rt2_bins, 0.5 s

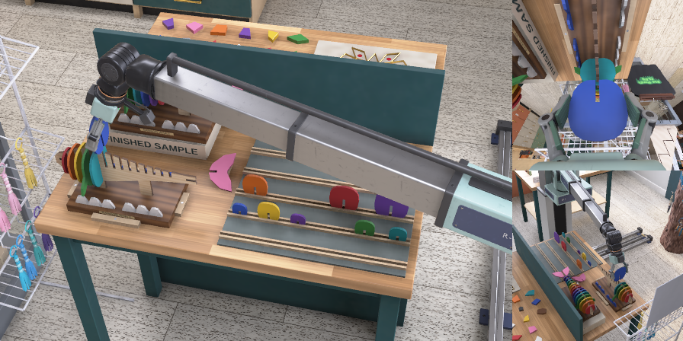R 1135 -235 197, 38 -1 -93, 0 100 0, 83. Base. Camera 412 955 1384, 20 -68 -70, -97 -25 -4

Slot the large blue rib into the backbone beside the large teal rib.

0 127 128 122 130 129 126 60 128 128 128
